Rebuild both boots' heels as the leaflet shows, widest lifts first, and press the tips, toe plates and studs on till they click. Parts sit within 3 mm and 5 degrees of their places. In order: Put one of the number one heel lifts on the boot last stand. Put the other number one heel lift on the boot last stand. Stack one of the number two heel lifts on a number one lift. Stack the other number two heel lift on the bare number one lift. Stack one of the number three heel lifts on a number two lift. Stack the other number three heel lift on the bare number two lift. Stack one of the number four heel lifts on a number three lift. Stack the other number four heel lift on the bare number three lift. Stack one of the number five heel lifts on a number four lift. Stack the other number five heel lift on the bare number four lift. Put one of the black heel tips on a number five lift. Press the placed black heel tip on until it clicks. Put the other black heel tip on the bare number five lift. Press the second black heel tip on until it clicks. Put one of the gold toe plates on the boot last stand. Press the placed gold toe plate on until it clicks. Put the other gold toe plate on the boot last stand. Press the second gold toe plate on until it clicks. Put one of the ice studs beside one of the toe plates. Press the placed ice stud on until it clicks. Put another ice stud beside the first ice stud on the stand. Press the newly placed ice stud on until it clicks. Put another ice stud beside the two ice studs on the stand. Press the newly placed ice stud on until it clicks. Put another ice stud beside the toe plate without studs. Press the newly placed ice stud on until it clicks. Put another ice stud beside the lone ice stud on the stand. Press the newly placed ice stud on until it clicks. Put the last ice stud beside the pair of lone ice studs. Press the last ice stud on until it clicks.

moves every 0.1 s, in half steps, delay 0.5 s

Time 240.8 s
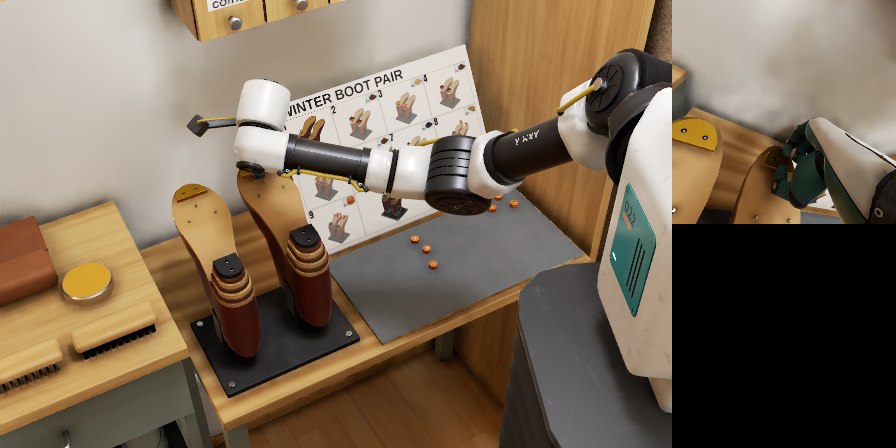C543 R457734539500600500476500597004t517532607i519558608m507543574r490540566l479539560e538699487

R501502498t500504500
R501510498t500504500
R502518497t500505500
R504530495t500502499i500498499
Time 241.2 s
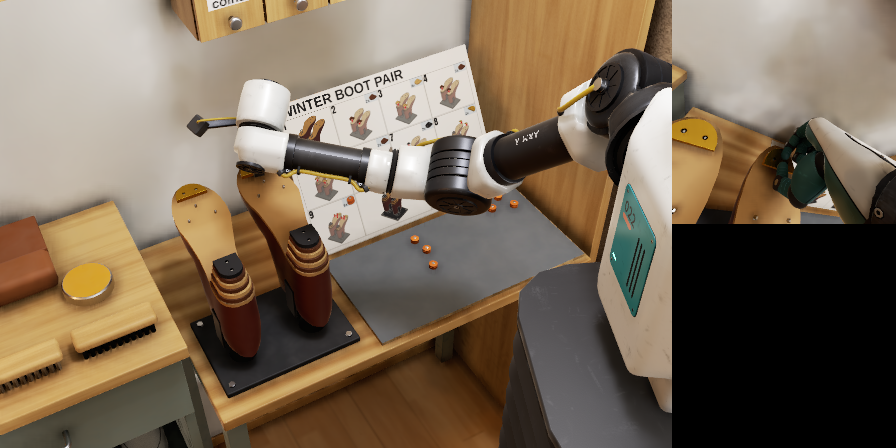C543 R457734539500600500476500597000t517535607i519552608m507543574r490540566l479539560e538699487

R502536497t502511493i502490493m500500498r500500498l500501498
R502540497t503518488i504483488m500500497r500500497l501500497
R502538497t504521486i505480486l501500497
R504536495i504481487m500500497r500500497l501501497
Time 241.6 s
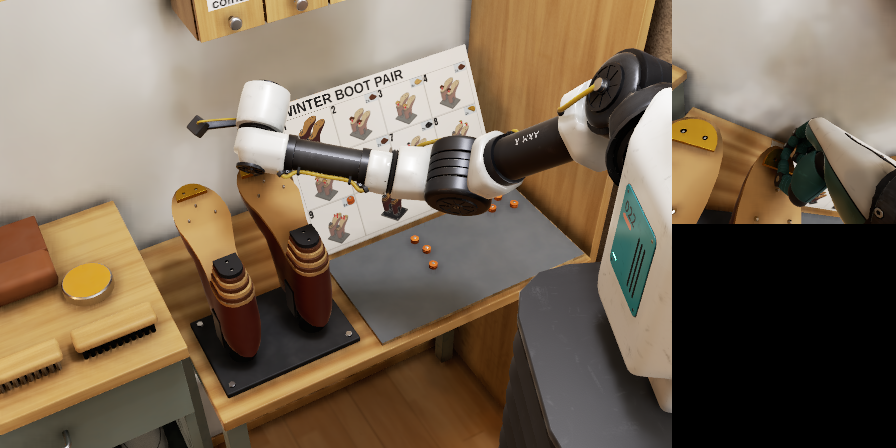C543 R457734539500600500476500597000t517538607i520551608m507543574r490540566l479539560e538699486

R504524495m500500497r500500497l501500498
R504510495m500500497l500500498
R504492495m500500497r500500497l500500498
R502476494i504481486m500500497l500500498
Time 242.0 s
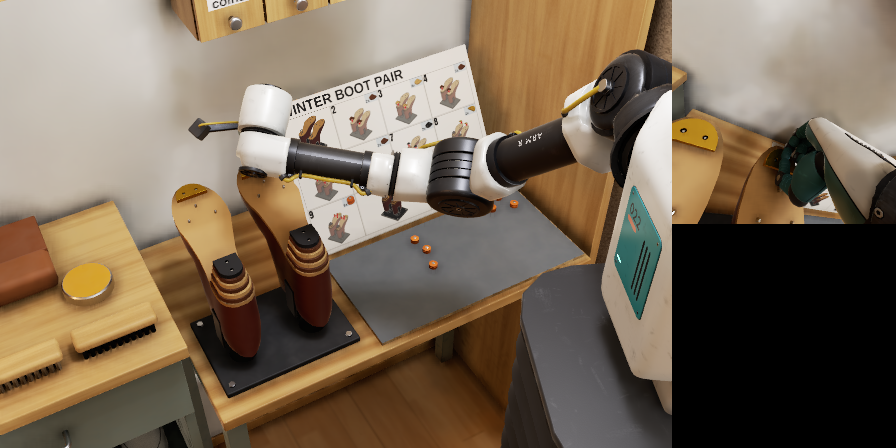C543 R457735539498600502476498597000t517540604i520550605m507544572r490540564l479539557e538699486

R502468494t504521485m500500497r500501497l500501498
R502468494t504522484m500500497r500501497l500501498
R504480495i505481484m500500497
Rr500501498l500501499
